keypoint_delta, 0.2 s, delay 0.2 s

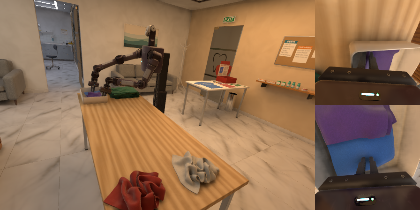R -717 590 1726, -18 98 -11, -85 -21 -49, 12. L -528 584 1530, -28 95 -17, -82 -33 -47, 9. Base. Camera 1423, 4 36 93, 99 -11 0

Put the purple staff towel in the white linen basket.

R507470501521505514477494489 L489491494505505504528506518 B500500500
